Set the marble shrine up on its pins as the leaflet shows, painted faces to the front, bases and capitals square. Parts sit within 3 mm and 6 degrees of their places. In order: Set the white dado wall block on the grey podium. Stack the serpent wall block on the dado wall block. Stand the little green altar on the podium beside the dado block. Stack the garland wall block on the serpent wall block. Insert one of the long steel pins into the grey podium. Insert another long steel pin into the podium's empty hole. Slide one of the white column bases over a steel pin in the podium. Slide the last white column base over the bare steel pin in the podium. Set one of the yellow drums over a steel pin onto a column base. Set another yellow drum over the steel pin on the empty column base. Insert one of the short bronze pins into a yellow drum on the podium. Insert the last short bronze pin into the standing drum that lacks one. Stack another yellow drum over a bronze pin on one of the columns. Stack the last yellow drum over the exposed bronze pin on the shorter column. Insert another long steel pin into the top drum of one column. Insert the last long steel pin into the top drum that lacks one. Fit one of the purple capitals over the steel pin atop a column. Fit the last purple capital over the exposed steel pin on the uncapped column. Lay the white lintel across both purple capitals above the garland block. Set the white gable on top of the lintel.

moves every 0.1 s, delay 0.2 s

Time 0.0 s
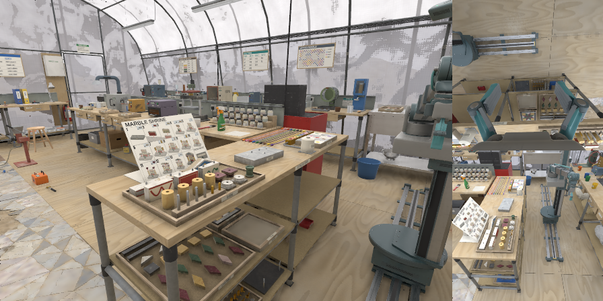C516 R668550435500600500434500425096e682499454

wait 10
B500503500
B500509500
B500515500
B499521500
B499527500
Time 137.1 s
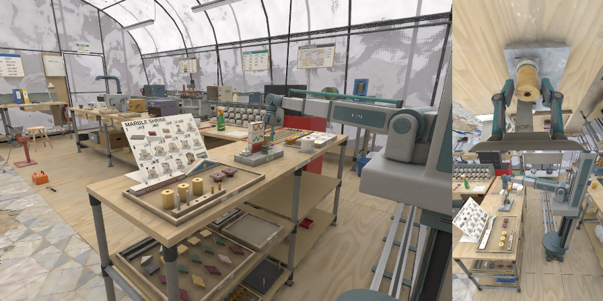C516 R565583612485598485570500429053e587529599

R499451497500502500500
R497441495500505499504
R494434490500509498500
R490432484500513497500
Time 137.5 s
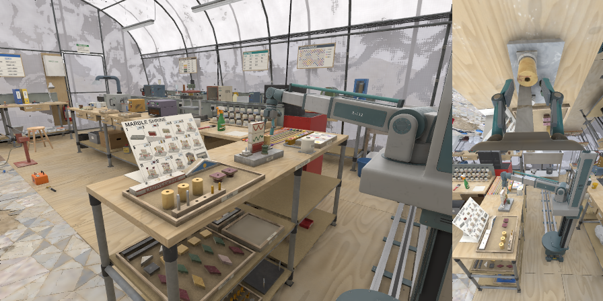C516 R565573612485598486570500428053e587520599

R484438475500517497500
R479447466500520497500
R472462456501523497500
R467476448501524497500
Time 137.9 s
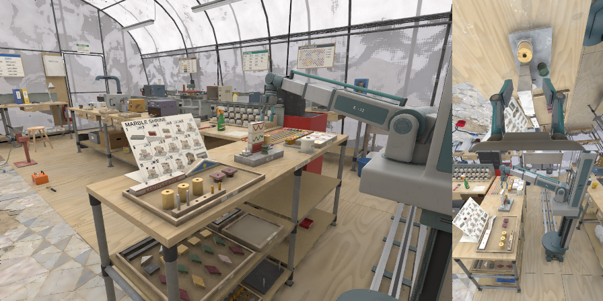C516 R563552608486598488561499420057e584502595

R463491442501525497500
R462503440500526497500
R461511439500526498500
R461515439501526498500
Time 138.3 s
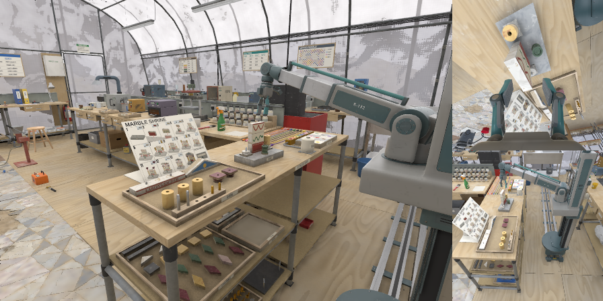C516 R552542590487599493535498406057e573493574

R461517439501526499500
R462518439501526499500
R462518440501526499500
R462518439501526499500
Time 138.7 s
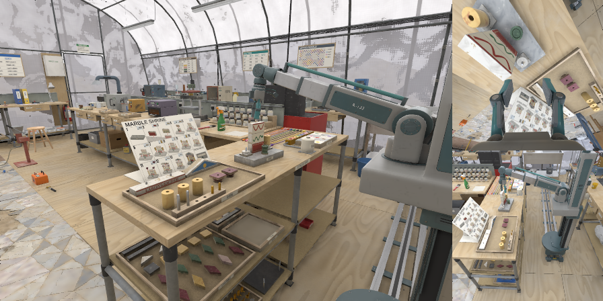C516 R539547571488599498507499400057e563498554

R461518439501526500500
R461518439501526500500
R461518440501526500500
R462518440501526500500
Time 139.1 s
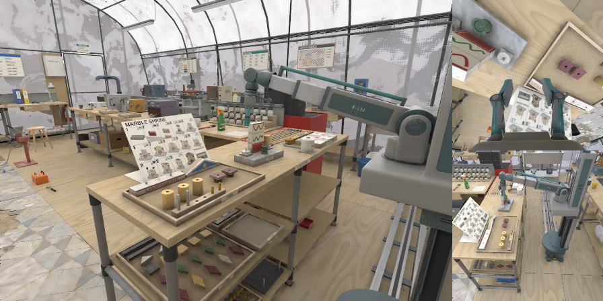C516 R527552551489599503479500402057e553503535

R462518439501526501500
R462517439501526502500
R462517439502526502500
R461518439502526502500
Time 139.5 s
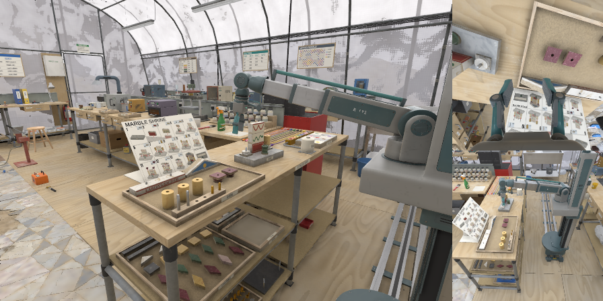C516 R517557534491599507455502411057e544506521

R461518439502526502500
R461518439501526502500
R462518440501526503500
R461518440502526503500
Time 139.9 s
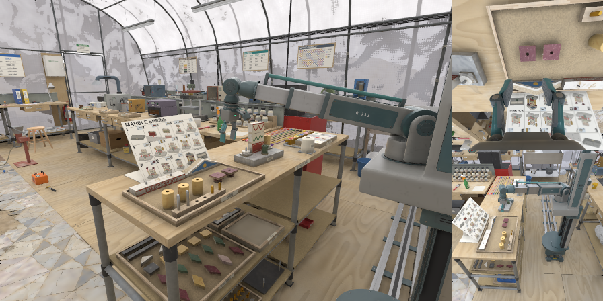C516 R503564513492599512429503430057e530513498

R462518439502524503500
R461519438502522503500
R462520439501518503500
R463521441501513502500
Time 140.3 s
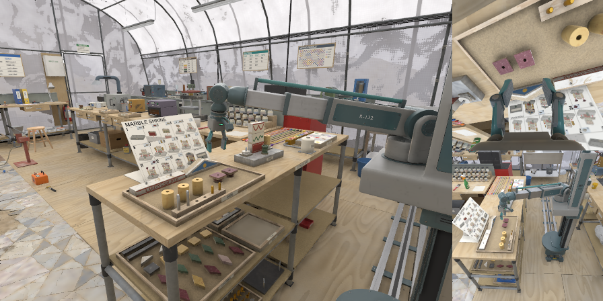C516 R493569496493598516414502449057e521516484

R468522449500508501500
R473521458500504501500
R483519473
R491518485
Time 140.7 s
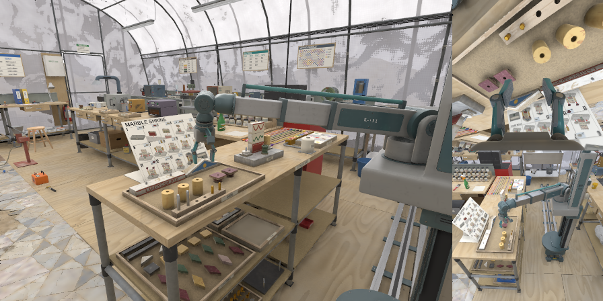C516 R481575477493598519407501464057e510522466

R496515494
R498512497
R499508499
hold
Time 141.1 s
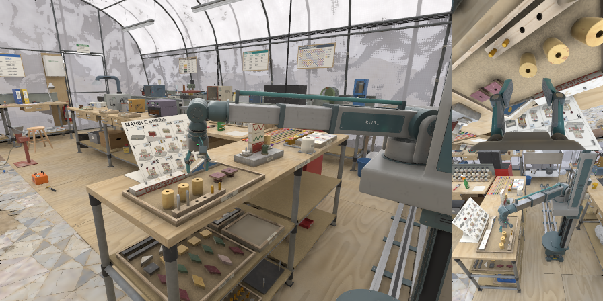C516 R477582470493598519406500466057e505528460

hold
hold
hold
R500507500
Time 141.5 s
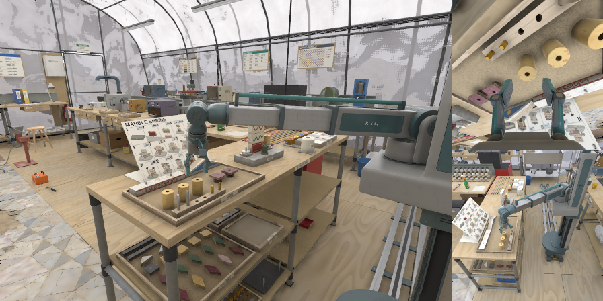C516 R476583470493598519406500466057e505529460

R501515500
R501526500
R500533500
R500532500
R500525500
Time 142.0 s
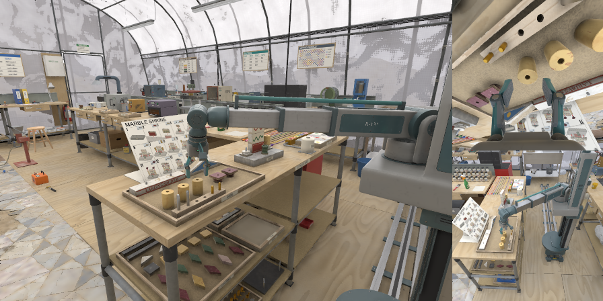C516 R477587470493598519406500466057e506532460

R500515500
hold
hold
R500500500500500500475
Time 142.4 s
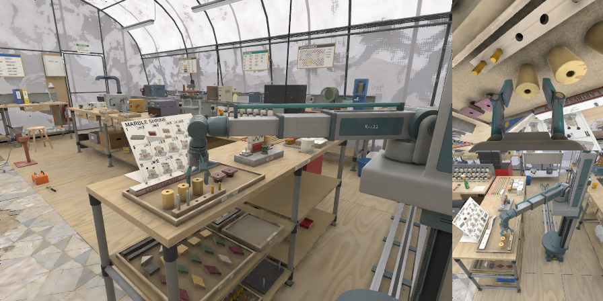C516 R477596470493598519406500466057e506540460

hold
hold
hold
hold
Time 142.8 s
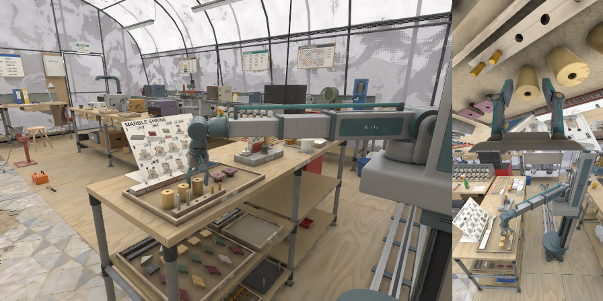C516 R477596470493598519406500466051e506540460

hold
hold
hold
R500492500
R502484503
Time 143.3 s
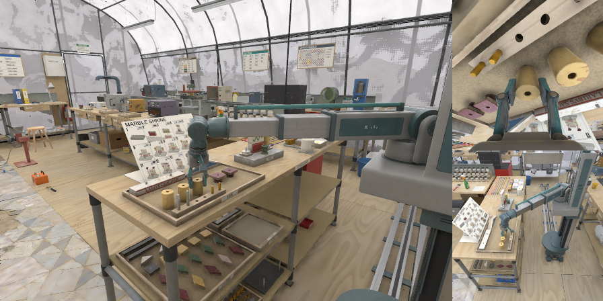C516 R477596470493598519406500466042e506540460

R507474514500502500500
R514468527500504500500
R522468543500509500500
R528471554500515500500
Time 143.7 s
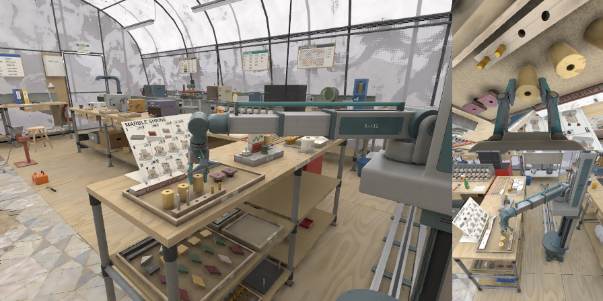C516 R478591472493598519406500467042e506537461

R533478562500519500500
R534482565500522500500
R535486567500524500500
R535488567501524500500
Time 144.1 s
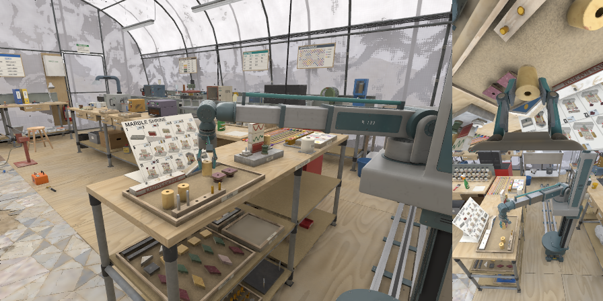C516 R487582491497598519401500485042e514528479

R535489568501524500500
R535488568501524500500
R536488568500524499500
R536489567500524499500
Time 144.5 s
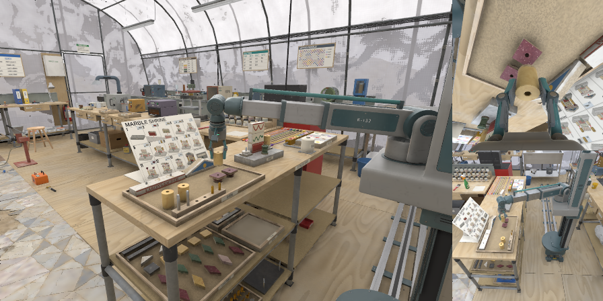C516 R497579510501598520400499508042e520526492

R536489567500524499500
R535489567501524500500
R535489567501524500500
R535489567501524500500
